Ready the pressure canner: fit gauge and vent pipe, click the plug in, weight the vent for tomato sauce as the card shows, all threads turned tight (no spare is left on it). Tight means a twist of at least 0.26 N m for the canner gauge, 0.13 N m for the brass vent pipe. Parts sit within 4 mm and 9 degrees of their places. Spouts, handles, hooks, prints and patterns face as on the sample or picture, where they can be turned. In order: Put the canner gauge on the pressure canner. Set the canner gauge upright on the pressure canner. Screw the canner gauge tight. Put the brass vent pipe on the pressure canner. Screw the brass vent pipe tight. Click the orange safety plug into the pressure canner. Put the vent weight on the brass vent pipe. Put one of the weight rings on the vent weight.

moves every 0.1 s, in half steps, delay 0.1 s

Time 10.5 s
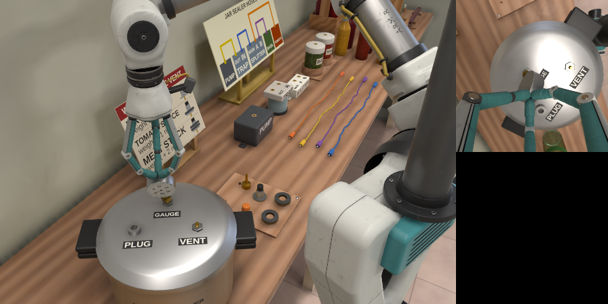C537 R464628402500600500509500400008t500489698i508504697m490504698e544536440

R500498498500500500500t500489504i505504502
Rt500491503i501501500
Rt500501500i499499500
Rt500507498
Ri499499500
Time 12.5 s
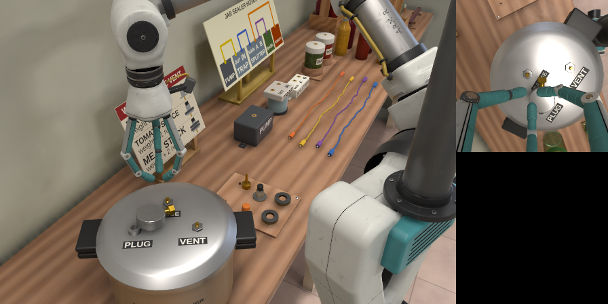C537 R465628402500600500509500400018t500484700i513507699m486508699e544536440

R496506490500454502500t500486500i513507500m488507500
R496508490500442502500t500484500i514508500m486508500
R496508488500432504500t500484500i514509500m485508500
R496510486498428504500t500489500i510506500m489506500
R496510486500426504500
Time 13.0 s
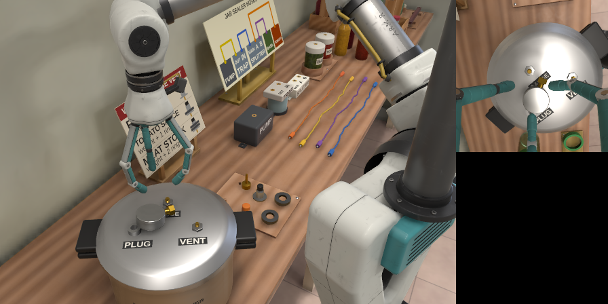C537 R464629401498600499544500410064t500461699i533519699m467519699e542540443

R496512486500426504500t500498500
R494512486500426504500
R496512486500426504500
R496510486502426504500e494528516
R496510486502426506500e494526514
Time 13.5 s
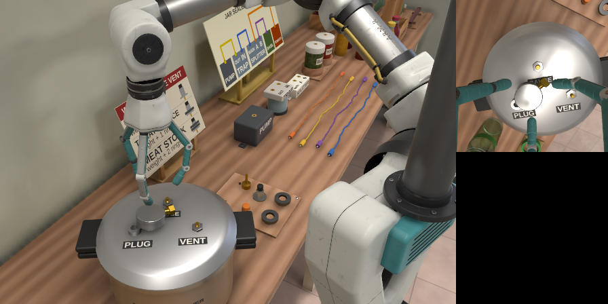C537 R463632398496600497583502445071t500458699i536521699m463521699e541547447

R496510486502426506500e494526514
R496512486502426506500e494528514
R496512486502426506500
R496512486502426506500
R494512486504426506500
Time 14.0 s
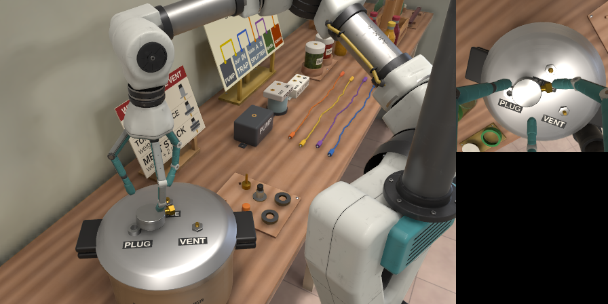C537 R462635396494600496600506495071t500458699i536521699m463521699e539552450

R494514486504426506500
R494516486504430506500
R494518486502436506500
R494526488502446506500
R494536488502458504500
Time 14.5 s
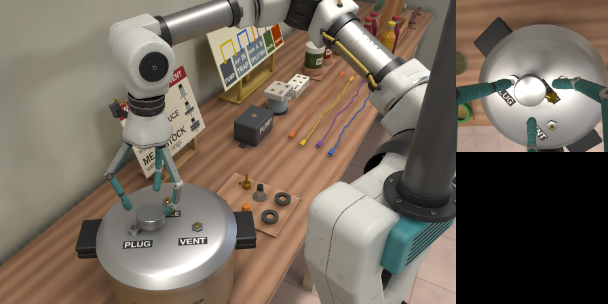C537 R461638394492600495591509540071t500458699i536521699m463521699e537559452

R496544490502474504500
R496546492
R498532494
R498518496
hold
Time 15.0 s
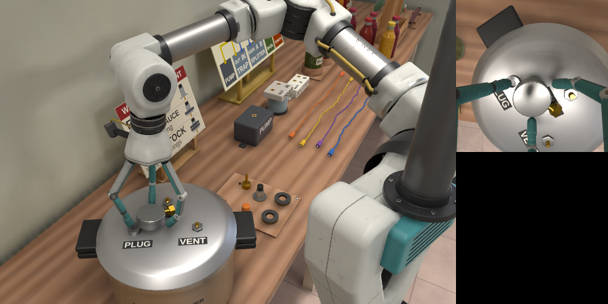C537 R460646393491599494581511557071t500458699i536521699m463521699e535564453

hold
R500498498
hold
R500496498t500505500i496497500m505497500
Rt500510500i492495500m509495500
R502494498t500505499i493496499m507496499
Rt500501500i499500500m501500500
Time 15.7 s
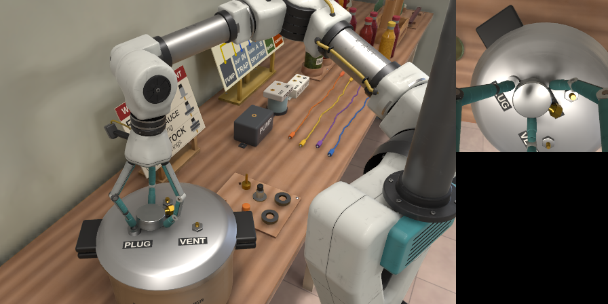C537 R460647392491599494582511557057t500465699i530517699m470517699e535565453

Rt500500501i500500501m501500500
Rt500509499i489494498m511494498
Rt500517496i479488494m521488494
Rt500521494i473485492m526485492
R500494496m526485492
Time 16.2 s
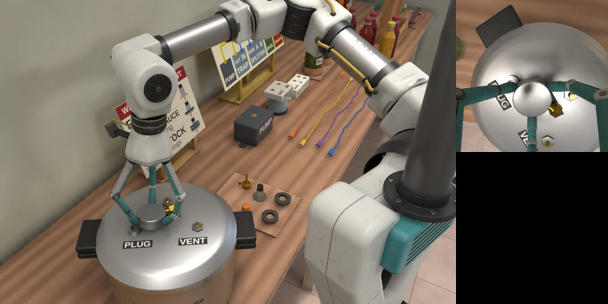C537 R460646393491599494582511557053t500467699i528516699m472516699e535564453

R500486496498498500500i475484492
R500476498494496502500
R502466502488492506500t500518496e526504521
R504464506482486510500
R506464508474482513500
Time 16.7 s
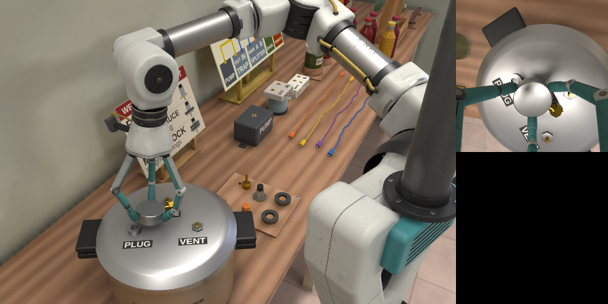C537 R460643392490599491580514558052t500468698i528517699m472517699e537564455

R508468512466478515500
R508474514462476517500
R508478516462474517500
R508482516464474517500
R508484516464476517500
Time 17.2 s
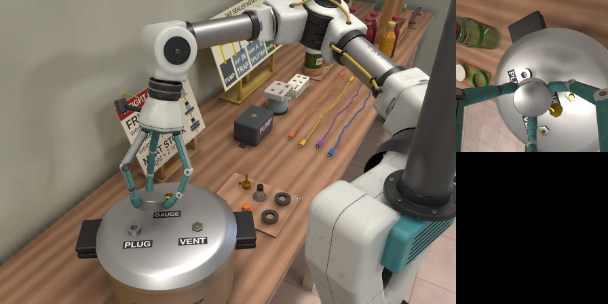C537 R461636394482592464567538564052t500468698i528517699m472516699e549575465

R508488516462476517500
R508492518462476517500
R508494518462474517500
R506494520462474517500
R504496520462474517500
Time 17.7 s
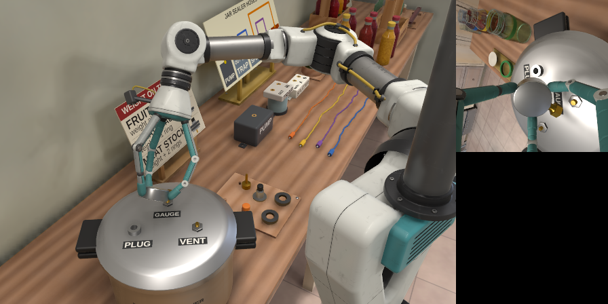C537 R463634396480578440551560561052t500468698i528517699m473517699e558594472

R504496520462476517500
R504498520462476517500
R504500520462476519500
R504502522462476519500
R504504522464476517500
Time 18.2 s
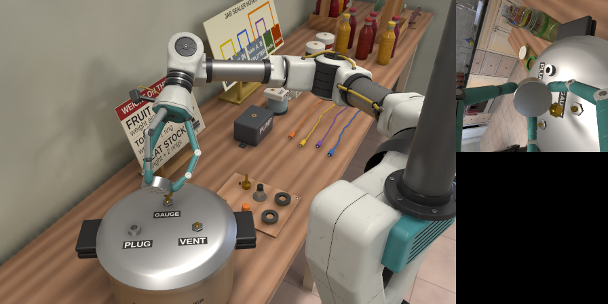C537 R464632400485553417530583548052t500468698i528517699m473517699e561611472

R504504522464474517500
R502506520464474517500
R500508520462474517500i474485492m526486492
R500510520464476517500e463548469
R500510518466478515500e459540469
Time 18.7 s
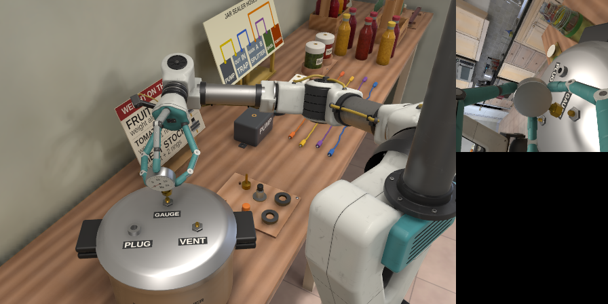C537 R465631404497528404511596527052t500469698i528517699m473517699e557625467

R500508516470482513500
R500510510476484511500
R498508508482488510500
R500508504488492506500
R500506500
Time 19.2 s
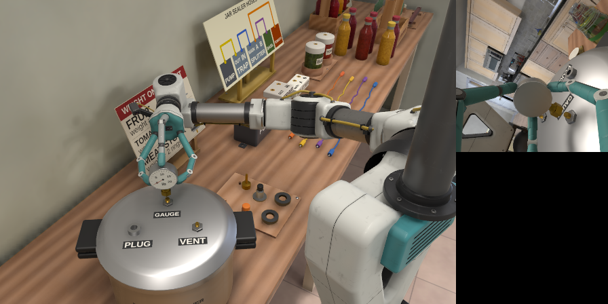C537 R466632408507509401500600509052t500469698i528517699m473517699e550632461

R500504498498498502500
R500500498500498500500
hold
hold
R500498496t500517497
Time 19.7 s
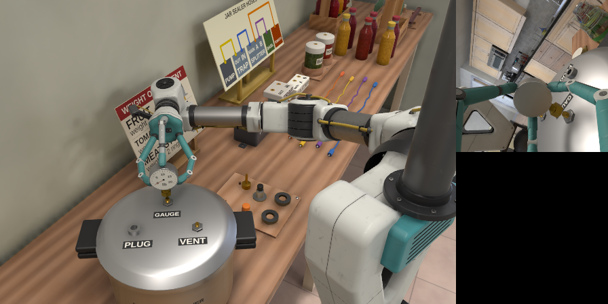C537 R466633408509507401499600507052t500469698i528517699m473517699e548633460

hold
hold
Rt500516496i476486492m525487492
R500500496t500515496i478487493m523488493
Rt500514497i479487494m522488494
hold
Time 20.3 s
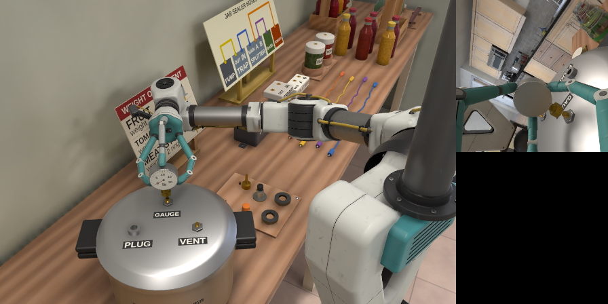C537 R466633408509507401499600507052t500469699i528517699m473517699e548633460

R500498496i477486493m523487493
hold
Ri478487493
hold
R502500496498502502500
R504502496496504502500
R506506496
R504508496
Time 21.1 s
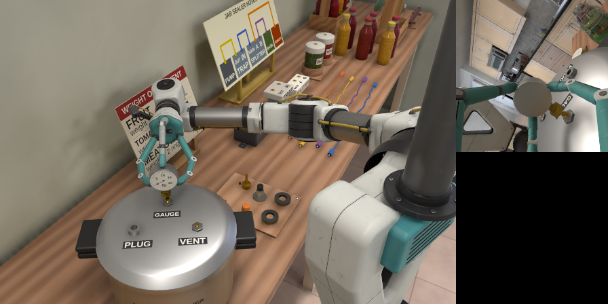C537 R466634408508506400499600506052t500468699i528517699m473517699e549634460

R502510496
R500510496
R500510496
R500508498
R500508496i477488493m522488493
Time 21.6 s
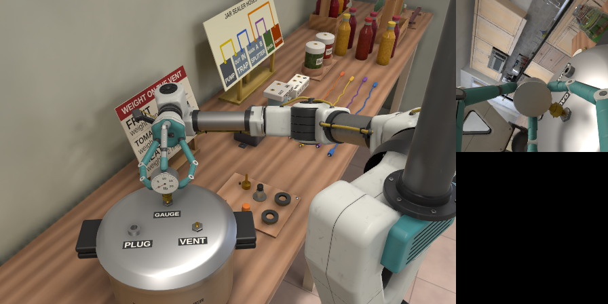C537 R467636408507505400498600505052t500468699i528517699m473517699e550636459

R500508496
R500508496
R500510496
R500512496t500516497i475488493m524487493
R500512496502502500500t500519495i474488492m525487492
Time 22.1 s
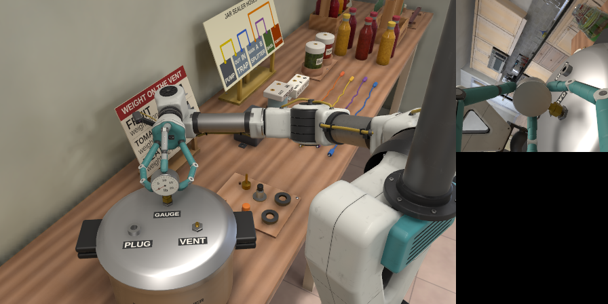C537 R467637408507505400498600505052t500467699i528516699m473516699e549636459

R500496496500500500500t500521495
Rt500521495m525490492
hold
hold
Ri474487492m525487492
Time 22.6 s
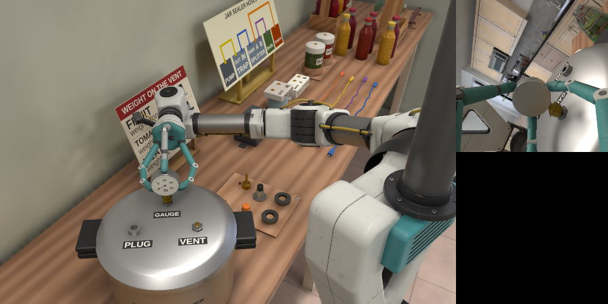C537 R466637408507504400498600504052t500467699i528516699m473516698e549637459

hold
R502498498502508500500
R506498496502522500500
R510496496500530500500
R508492496500524500500
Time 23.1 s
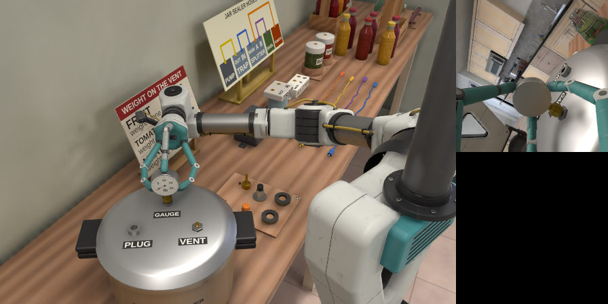C537 R467637408500505400498600505052t500467699i528516699m473516698e552637460

R504490496
R500490496500504500500
hold
Rt500516497m525484492
hold
hold
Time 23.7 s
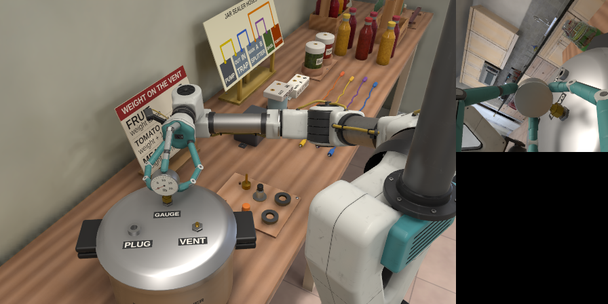C537 R467637408492505400499600505052t500470698i528518699m473518699e561640462

R500496498t500508498i485491496m514491496
R500498498t500501500i499499500m502499500
Rt500499500i501500500m499500500
Rt500498500i501500500m499500500
R500498508506500498500t500498500i501500500m499500500
R502494520512500498500t500497500i502500500m498500500
R503488528522500498500t500494500i505501500m495501500
R503482526532502497500t500494500
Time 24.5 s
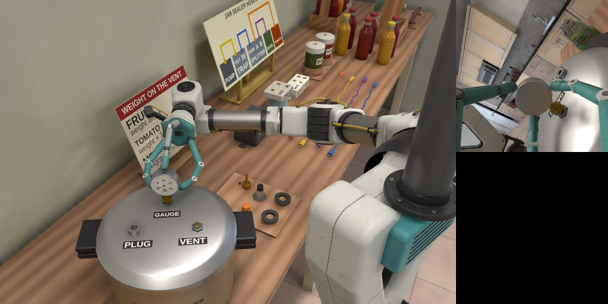C537 R467636409492507401499600507058t500467699i531520699m470520699e560638463

R504476516544502495500t500495501i502500500
R502470508554502495500m499500501
R500470498560500495500
R500470492562500495500
R500472486562500493500m500499500
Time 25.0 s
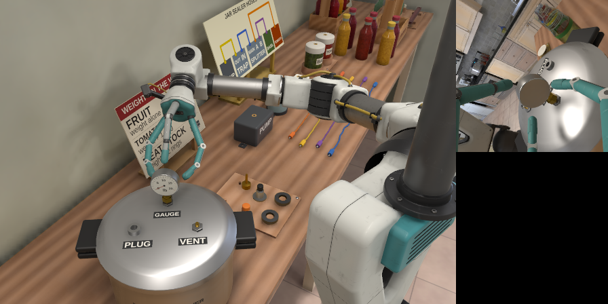C537 R467634414492537407502593536068t500460699i535520699m465521700e561623469

R500472482560502493500e490390516
R500474478560502495500e482394508
R501476476560502495500e480394502
R501478474560500495500
R501480472560500495500
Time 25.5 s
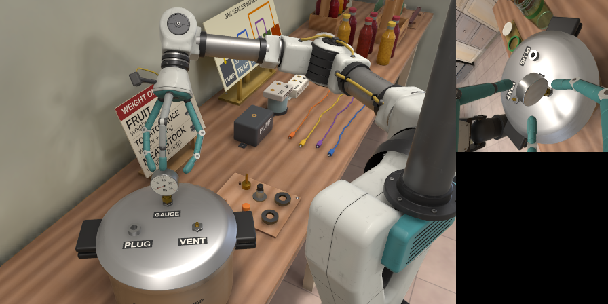C537 R468631412494575434506566575068t500460700i535520699m465520700e558602472

R501484470562500495500
R501486468562502493500
R501492466562502493500
R501498468560502495500
R501510470556500495500
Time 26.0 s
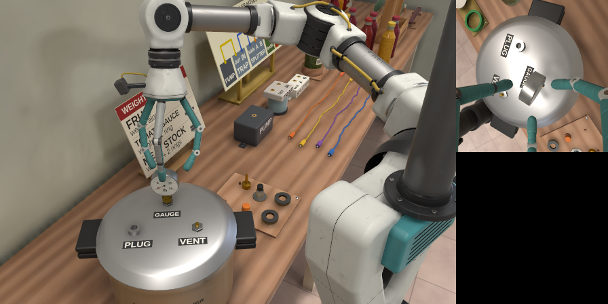C537 R468630409497595469509532594068t500460700i535520699m465520700e549580467

R505518474550500497500
R516526478540500507500
R530532485532500517500
R544532491525500527500
R550528493521500528500
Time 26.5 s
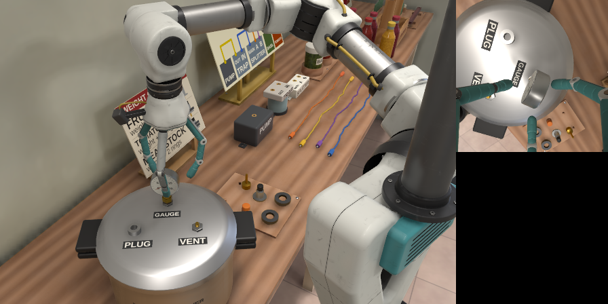C537 R470635407494600504509496600068t500460700i535520699m465520700e543568460

R552522489519500530500e552474517
R550518481519500528500e540470509
R547516463519502528500
R537514445519504528500
R514512432517506524500
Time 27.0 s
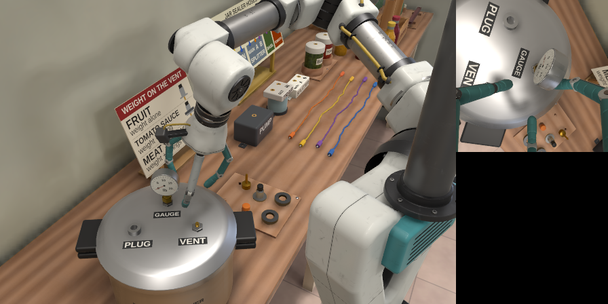C537 R480640404473594519512484598068t500460700i535521699m465520700e551562462

R486508428516506518500
R455504443510506510500
R435502465506506504500i500495500
R430500498502506502500i503496500
R437500529500506500500
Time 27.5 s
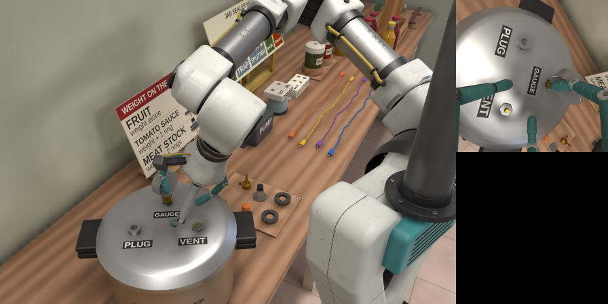C537 R473641394465589528519477596066t500460700i532519699m465520700e538557452

R461500551i504500501
R487498564500506500500i504502501
R519498560500506500500i503503501
R545498547500506500500i501504500
R562500519500506500500i501505500
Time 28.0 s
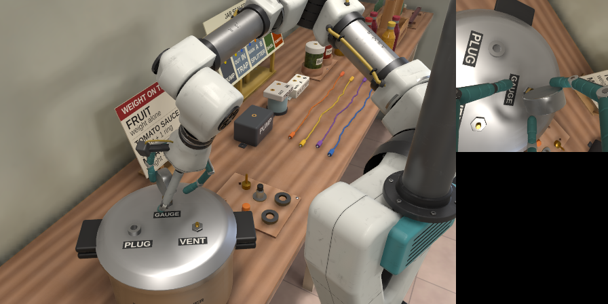C537 R468641404466589529522477595067t500460700i536516700m465520700e541559455

R566500491500506500500i500505500
R555498459500508500500i498504500e496480488
R535498439500508500500i496502500
R506498426i495500499
R478498427500506500500i495498499
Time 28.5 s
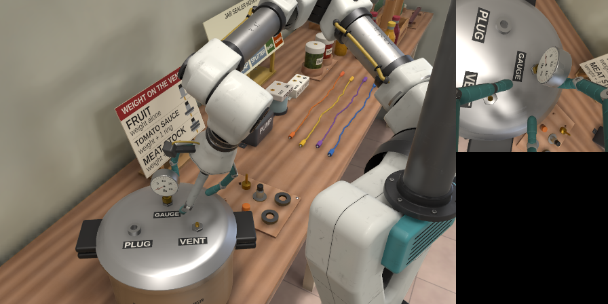C537 R480641401467589531527478594071t500460700i538525700m465520700e545557456

R451498445500506500500i495495499
R435498469500506500500i498494500
R430500502500506500500i501494500
R437500533500506500500i503496500
R463500555500506500500i504499500
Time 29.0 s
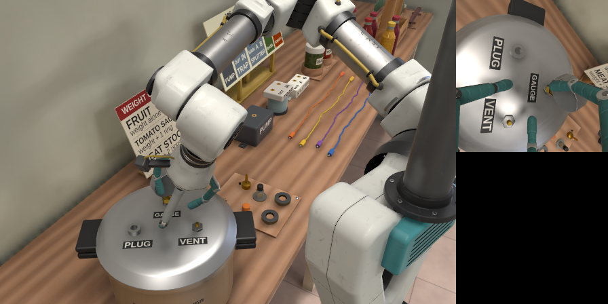C537 R469641394468589532531478592065t500460700i531518699m465520700e533556447

R491500566500506500500i505501501
R523500559500506500500i505503501
R547498545i503505501
R562498515502506500500i502505501
R566498487502506500500i501505500
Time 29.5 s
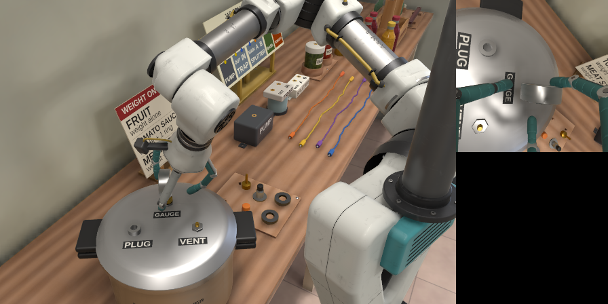C537 R471641406470589533535478591068t500460700i537517700m465520700e539558453

R553498455502508500500i498504500e490478484
R533498437e469480467
R502500428500506500500i495501499e447486451
R474500429500506500500i495499499e439492447
R447500449500508500500i496496499
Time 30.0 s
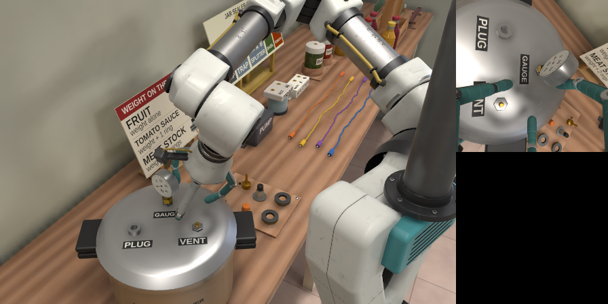C537 R478641397471589535539477589071t500460700i537526700m465520700e537555450

R433498472498506498500i498494500
R430494508490506492500i500494500
R439488539478506484500i503496500
R463484563470506479500i504498500
R490484572467506477500i505500501
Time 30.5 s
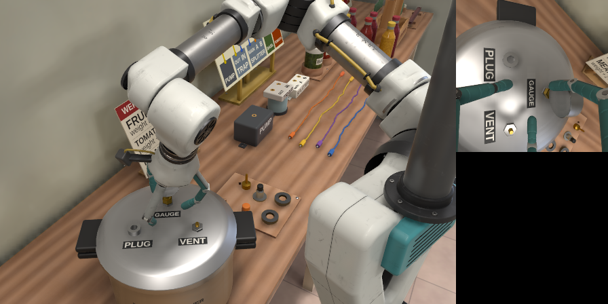C537 R467641394476592533542479588065t500460700i531518699m465520700e530557445

R517482562467504477500i504503501
R533482545467506477500i503504501
R533482523467506477500i501505500
R526484509469506477500i500505500
R508488500478504484500i499505500
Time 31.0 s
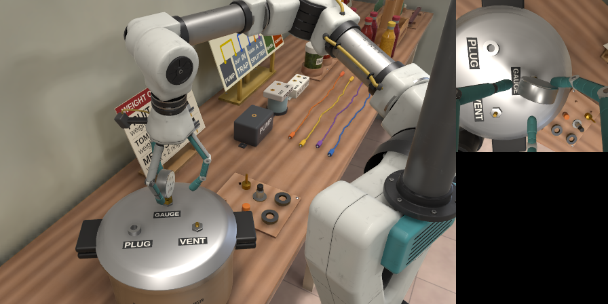C537 R471638405495600507544496590069t500460700i538518700m465520700e541566458

R496494498i498503500
R492496496i497502500
hold
Ri498499500
Ri499498500
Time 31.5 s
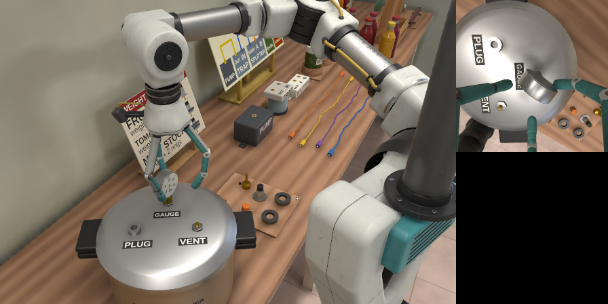C537 R471637405500600500545500589069t500460700i536522700m465520700e541570459

Ri499497500
hold
R498500492500508500500t500506500i495497500m505497500
R496500486500522500500t500511500i490495500m510494500
R494500484500534500500t500512500i500500499m511494500
R492498486500540500500t500502499i492496498m505497498
R492498492500542500500t500512495i475485493m517490493
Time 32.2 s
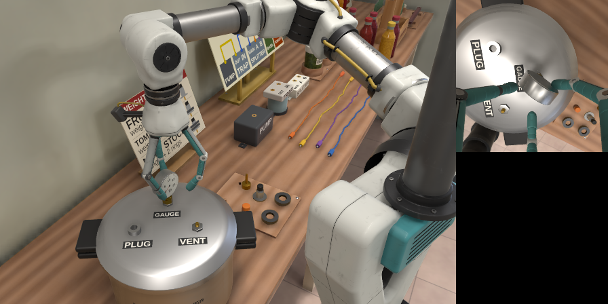C537 R471637404500600500553500585054t500470700i535521700m474515700e540569459

R492498498500544500500t500526490i455473484m534480484
R494498498500544500500t500535486i446467475m541476478
R494496492498544500500t500520491i456470478m525486487
R494496490500544500500t500482508i501496502m477516511
R492496492500544500500i500497503m478515511
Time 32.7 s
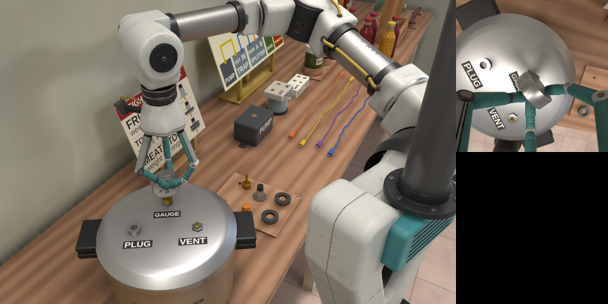C537 R469637405500600500576500565013t500492691i522515697m497499690e539568458

R492496496500544500500t500480508i499496502m477516509e504488498
R494498498500544500500t500494502m494504501
R496500500500542500500t500501500i495495499m501499499
R496500498500538500500t500503499i494496499m503498499
R496500500500534500500t500508498i487494497m509495498
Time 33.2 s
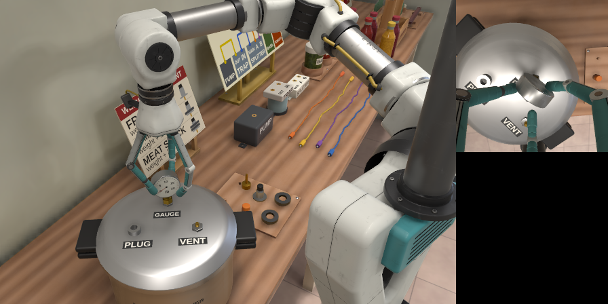C537 R468637404500600500591500541046t500471700i527514701m475515700e539565457

R496500500500532500500t500513496i481491494m514492496
R496500500500530502500t500514496i478490493m514492495
R498498500500528500500t500510497i483492495m505497498
R500498498500524500500t500507499i487494497m496502502
R502498500500518500500t500504499i489495497m492504503
